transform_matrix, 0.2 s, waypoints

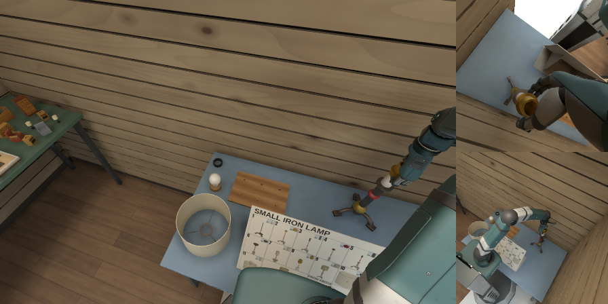R 588 -228 1093, 58 -14 -80, -78 19 -60, 58, tips 15 10 124, 24 82 126, 7 84 126. Base. Camera 12 197 1693, 60 20 -78, 32 -95 0
matrix: -0.233 -0.779 0.583 0.588 -0.972 0.187 -0.139 -0.228 0.000 -0.599 -0.801 1.093; gripper: 0.058; thumb: 0.015 0.010 0.124; index: 0.024 0.082 0.126; middle: 0.007 0.084 0.126
base: 0.000 0.000 0.000

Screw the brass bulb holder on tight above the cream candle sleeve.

matrix: -0.125 -0.794 0.594 0.588 -0.992 0.100 -0.074 -0.228 0.000 -0.599 -0.801 1.093; thumb: 0.015 0.009 0.124
